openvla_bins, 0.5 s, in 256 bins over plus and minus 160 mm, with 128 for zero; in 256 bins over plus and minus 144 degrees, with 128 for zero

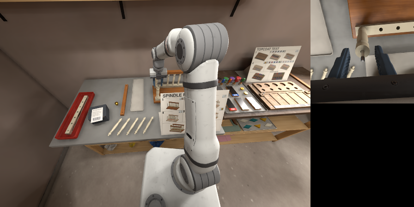R 19 -141 757, 0 62 79, 100 -6 4, 42. Base. Camera 706, 0 -62 -79

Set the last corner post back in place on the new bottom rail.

152 94 100 128 128 128 97 128 128 128
